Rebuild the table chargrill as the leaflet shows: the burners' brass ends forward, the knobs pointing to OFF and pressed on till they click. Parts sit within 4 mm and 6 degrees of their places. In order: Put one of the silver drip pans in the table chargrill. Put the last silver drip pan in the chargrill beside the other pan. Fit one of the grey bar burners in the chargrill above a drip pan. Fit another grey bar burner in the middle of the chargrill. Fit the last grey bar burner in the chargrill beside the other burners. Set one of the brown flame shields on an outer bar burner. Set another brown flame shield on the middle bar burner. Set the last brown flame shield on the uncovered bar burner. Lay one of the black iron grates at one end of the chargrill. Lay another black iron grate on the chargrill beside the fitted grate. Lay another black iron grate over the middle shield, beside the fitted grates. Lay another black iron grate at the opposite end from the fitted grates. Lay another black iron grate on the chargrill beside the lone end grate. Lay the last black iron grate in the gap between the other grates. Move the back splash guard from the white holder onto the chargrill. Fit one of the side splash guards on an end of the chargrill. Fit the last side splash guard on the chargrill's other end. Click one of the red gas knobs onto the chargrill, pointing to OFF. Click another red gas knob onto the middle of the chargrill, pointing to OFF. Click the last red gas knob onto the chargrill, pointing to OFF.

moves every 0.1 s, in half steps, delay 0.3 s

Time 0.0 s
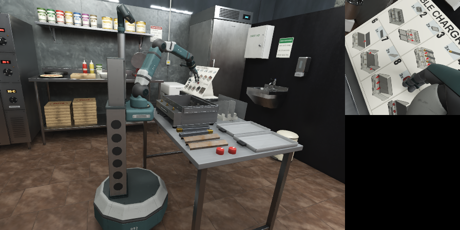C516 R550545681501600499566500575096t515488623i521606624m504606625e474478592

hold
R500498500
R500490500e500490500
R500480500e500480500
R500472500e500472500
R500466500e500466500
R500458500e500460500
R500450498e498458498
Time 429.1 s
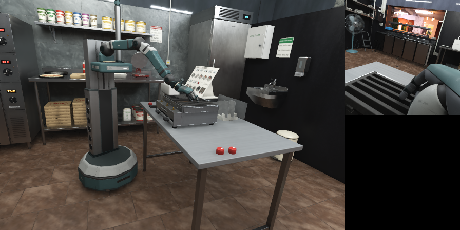C516 R541566565558581509549475416031t516514625i515577625m506543574e436475615

R509440531502496500500t499504500
R520450557504492502500t500497500i500502500
R529474584504490502500t501495501i500502500
R536490598506488501500t501494500i500504500
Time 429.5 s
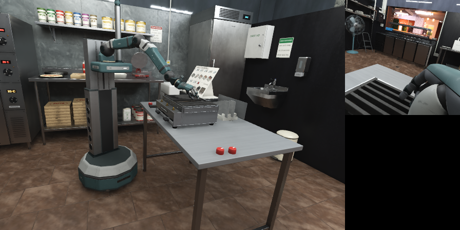C516 R541559567558581510549475417026t514519624i515577625m506543574e436470616

R539494605506488501500i500503500
R539494605506486501500t500496500i500504500
R537496607506486503500i500502500
R533496606506486503500t500497500i500502500
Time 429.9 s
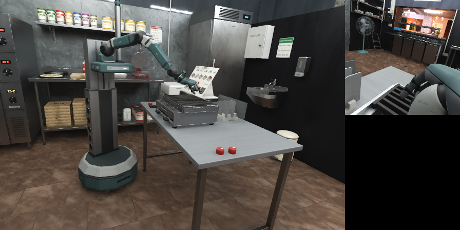C516 R548553585556581517556478420033t515514624i515580625m506543574e437463623

R528494608506488501500
R522494609506488501500
R518494611506486503500
R514494610506486503500
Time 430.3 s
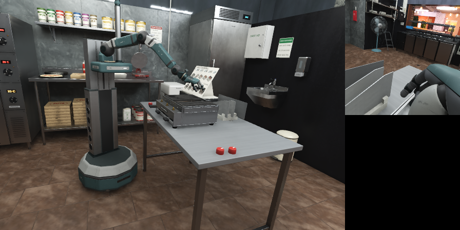C516 R555552608553581526564482425037t515511624i515583625m506543574e441462632

R512494612506488503500
R512496608506488503500
R511496598504488502500
R509496579504490502500
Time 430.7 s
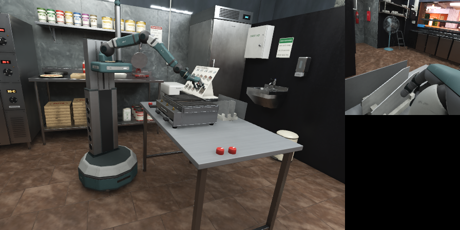C516 R558551631549581534571486431038t515510624i515583625m506543574e442460642

R506496559
R504498539502496500500
hold
hold
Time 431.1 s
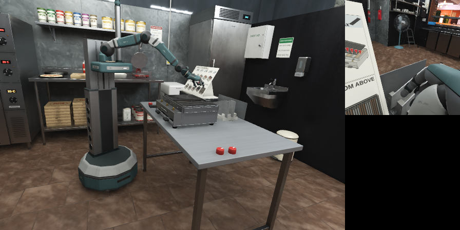C516 R560550650544580540576490436038t515510624i515583625m506543574e443459650

hold
R500498502 B499500497
B496500490
B492500479
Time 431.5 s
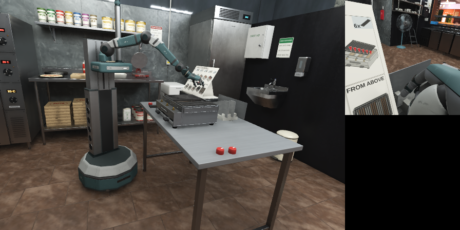C516 R561550654544580541577490437038t515510624i515583625m506543574e444460652

R498500498 B487500468
B482501458
R498498498 B479501448
B476501441
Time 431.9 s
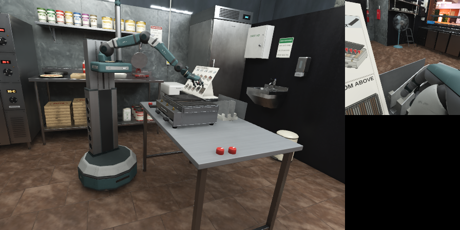C516 R558550647545580539575490434038t515510624i515583625m506543574e442460651

B473502435
R498500500 B470502428
R498500498 B469502424
B468502423
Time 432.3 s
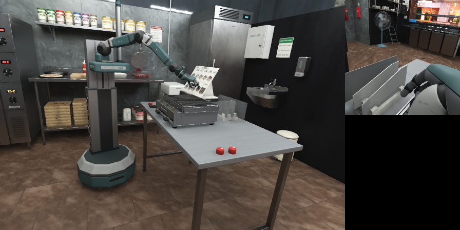C516 R546550621551580531563490423038t515510624i515583625m506543574e433459644

B467502421
B468502421
B469502423
B471502427
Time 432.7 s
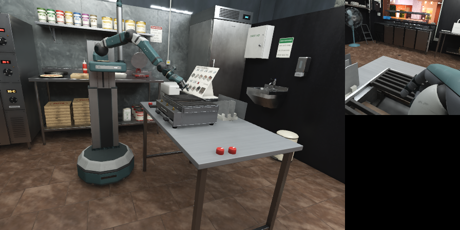C516 R521550588557580518543490410038t515510624i515583625m506543574e417460637

R500500500 B473502433
B475502440
R500500500 B478501449
B482501458
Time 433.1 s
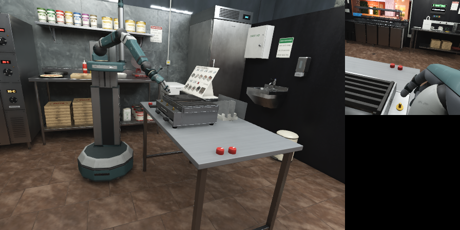C516 R490550562560580505522490403038t515510624i515583625m506543574e399460633

R502500500 B487501467
B491501476
R500500500 B495501488
R502500502 B495501497
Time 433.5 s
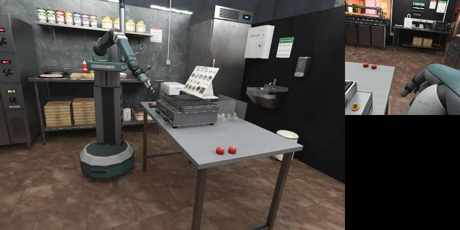C516 R468550550560580496508490401038t515510624i515583625m506543574e387460634

B486501502
B472501504
B459500507
B449500509
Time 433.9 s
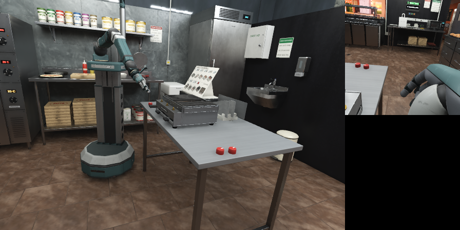C516 R463550549560580495505490401038t515510624i515583625m506543574e384460634

B442500508
B439500508
B440500509
B445499508
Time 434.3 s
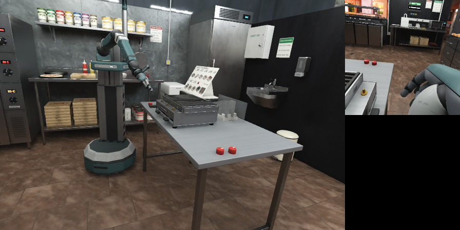C516 R466550569560580495506490401038t515510624i515583625m506543574e385460651

B454499508
B465500505
B479500502
hold
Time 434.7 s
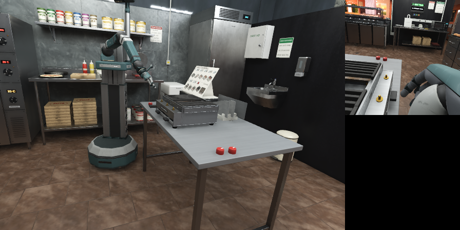C516 R470550597560580496508490401038t515510624i515583625m506543574e388460677

hold
hold
hold
hold
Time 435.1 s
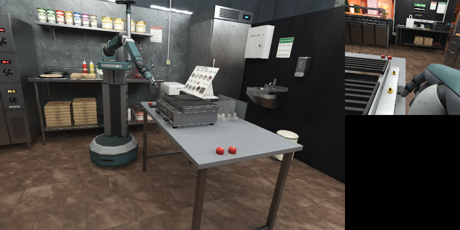C516 R471550606560580497509490401038t515510624i515583625m506543574e389460688

hold
hold
hold
hold
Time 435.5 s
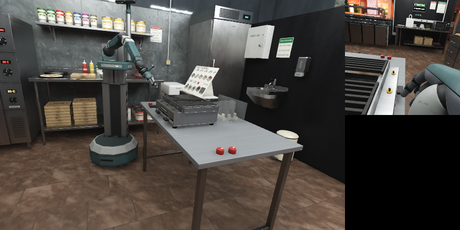C516 R471550605560580497508490401038t515510624i515583625m506543574e389460688

hold
R510506519502498500500
R522512543502494500500
R533518566502492498500
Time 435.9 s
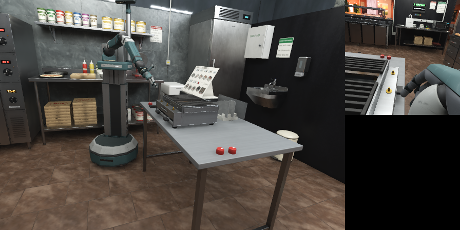C516 R471550605560580497508490401038t515510624i515583625m506543574e389460688

R540524579504490498500
R543528589506490499500
R542532595506488499500
R534540596504488498500
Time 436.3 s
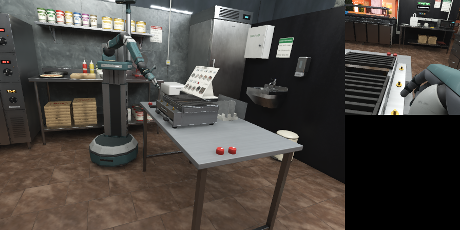C516 R476553615560580501513491401038t515510624i515583625m506543574e391459690

R522548597504490500500
R512554596506490501500
R506560595506490501500
R502562593504490498500
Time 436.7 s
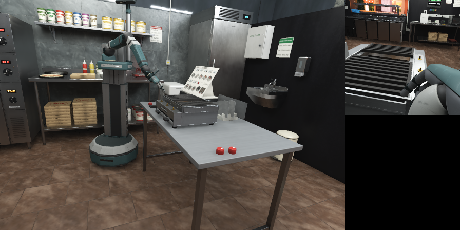C516 R483561635560579508521495402038t515510624i515583625m506543574e397458696

R500562591504492498500
R499562580504492500500
R501560564504492500500
R500552540
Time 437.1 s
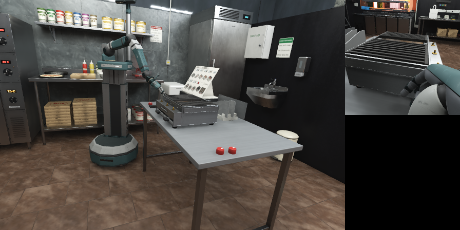C516 R484574655560579515527498404038t515510624i515583625m506543574e402461702

R500540518
R500522504
R500508502
hold
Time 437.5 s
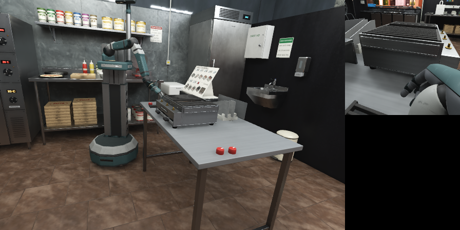C516 R484586667559578519531500405038t515510624i515583625m506543574e406468705

R500500500
R500502498
R498518500
R496534502
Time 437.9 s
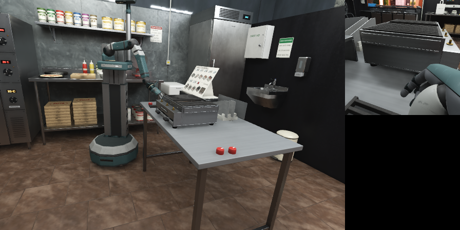C516 R484588667559578519531500405038t515510624i515583625m506543574e407470705

R496546500
R496550500
R498542500
R498530500
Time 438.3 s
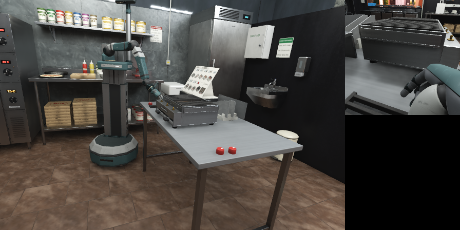C516 R483593667559578519531500405038t515510624i515583625m506543574e408474705

R498516500
hold
hold
Rt500506500i500495500
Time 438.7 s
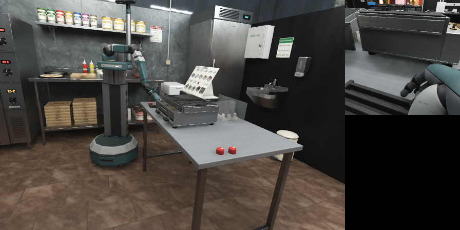C516 R483601667559579519531500405038t515510624i515583625m506543574e408482704

hold
Ri500495500
Rt500504500i500495500
Rt500503500i500495500
Rt500503500i500501500
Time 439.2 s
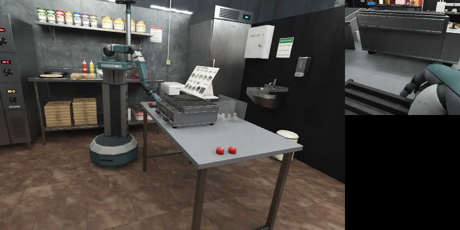C516 R483601667559578519531500405031t515515624i515579625m506543574e408483704

Rt501505499i501494499
Rt502516497i502482496m500500497
Rt502526494i503471493
Rt502528493i503470492m500500497
Rt503530492i504469491m500500497
Rt503530492m500500497
Rm500500497
Rm500500497
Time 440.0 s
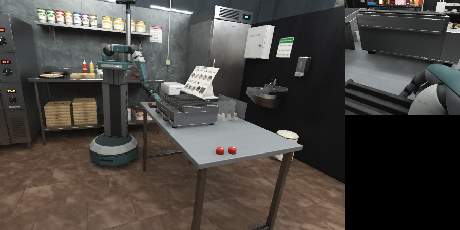C516 R483601667559578519531500405026t515518624i515576625m506543571e408483704

hold
Rm500500497
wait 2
Rm500501498
hold
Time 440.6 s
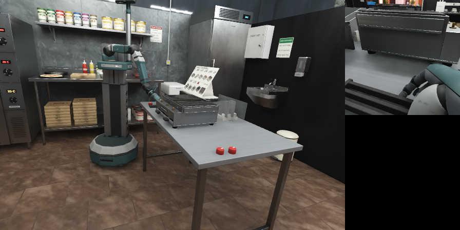C516 R483601667559578519531500405026t515518624i516576625m506544565e408483704

R502498500
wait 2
R500474500
R500448498
R504420486
R503404470500504500500
R506404448500506500500
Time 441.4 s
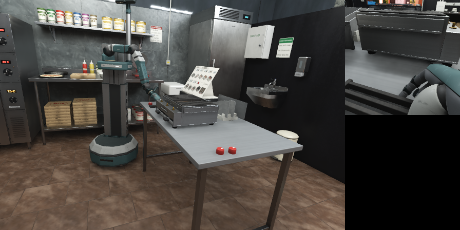C516 R483600667559579520531501405027t514518624i516575625m506545563e408481704

R509412433500508500500t507530492i502470491
R510414427500508500500
R508412424500508500500
R502416424500510500500
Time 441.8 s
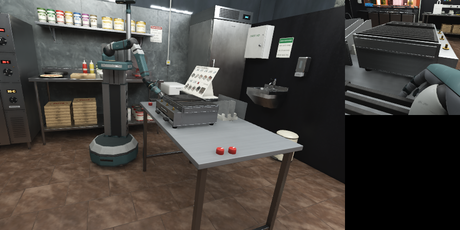C516 R484583661559579518529500404027t512518624i517575625m506545563e405467703

R497422421500510498500
R477438415498512500500
R457456411498514500500
R439474413500516500500
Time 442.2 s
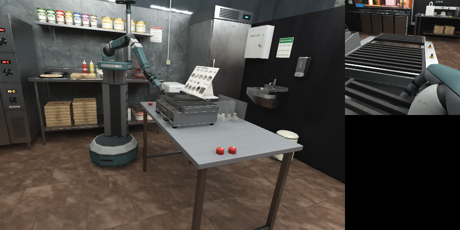C516 R486566645560579514522501402027t515518624i514575625m506545563e400459700

R431484414500518500500
R427490416498518500500
R427490416498516500500
R427490416500516500500t503530492
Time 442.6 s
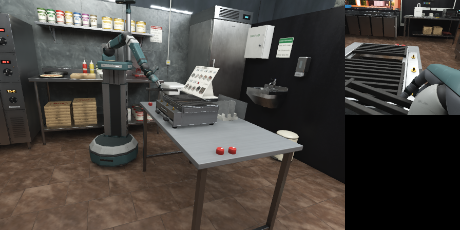C516 R479556626561579508512500401027t515518624i514575625m506545563e394456694

R427490416500518500500
R425490417500516500500
R427488418498516500500
R432488422498514498500
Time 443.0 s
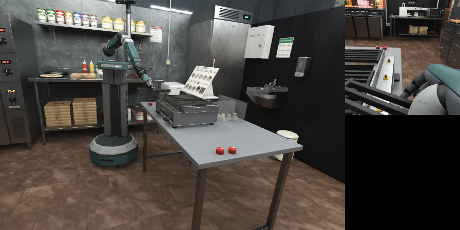C516 R464555607562579500500500400027t515518624i514575625m506545563e387458687

R439490431500514500500
R452492446500510500500
R466492464498506500500
R480494482498504500500
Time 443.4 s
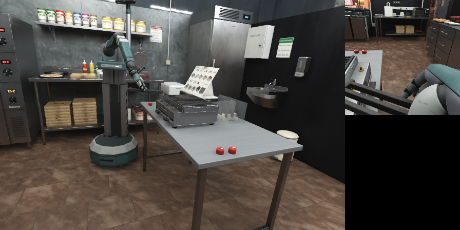C516 R450554589562578493488500401027t515518624i514575625m506545563e380461681

hold
hold
Rt503530492
B501500499
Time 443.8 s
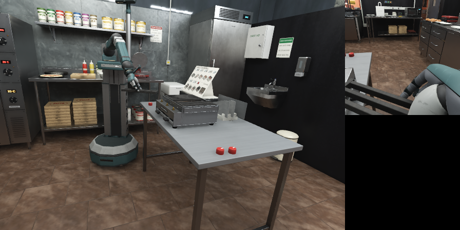C516 R442554581561578489483500401027t515518624i514575625m506545563e377464678

B509500489
B523499471
R495498493 B536499455
R493500491 B540498450
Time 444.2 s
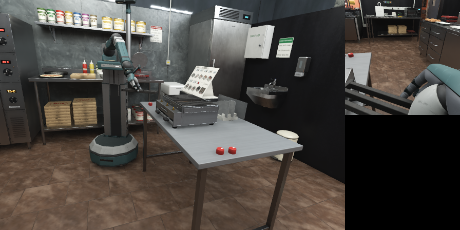C516 R442554580561578489483500402027t514518624i514575625m506545563e377464678

B535499456
B522499472
R503488510 B510500492
R503490508500500500500 B507500510
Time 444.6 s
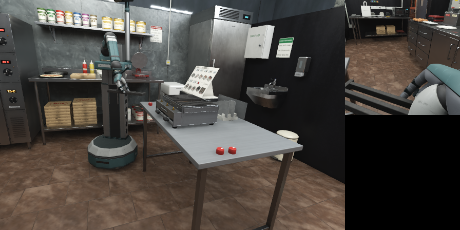C516 R420554556559578482472500404027t514518624i514575625m506545563e366464661

B514500524
R500496500 B523501535
R498500498 B531501546
R502496500 B538502555
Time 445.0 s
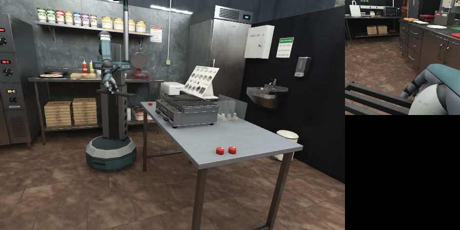C516 R411553547559578480468500405027t513518624i514575625m506545563e361464653

R502494502 B543502563
B548503570
R500496500 B551503575
B553504577
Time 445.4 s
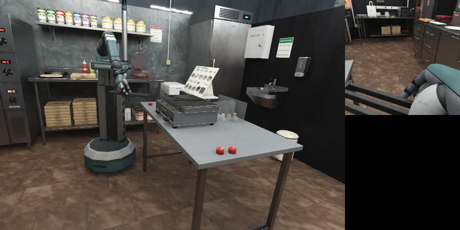C516 R435554546561578488481500402027t513518624i514575625m506545563e372464645

B553504577
B552504575
B549503570
B545503565
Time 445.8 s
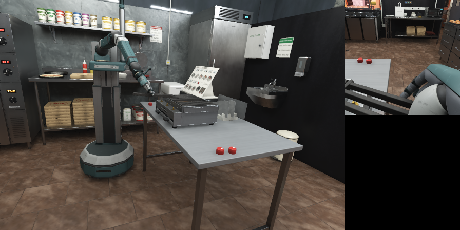C516 R476554552562578502503500400027t513518624i514575625m506545563e392464634

B540503559
B534502550
R496492502 B527501538
B519501526
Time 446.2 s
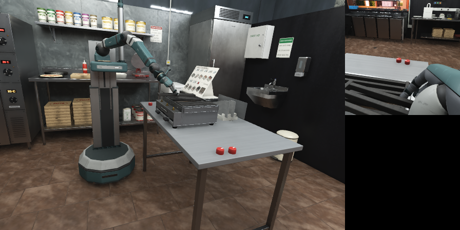C516 R513554565560578515524500403027t513518624i514575625m506545563e413464628

R494492499 B511501515
R494492499
hold
hold
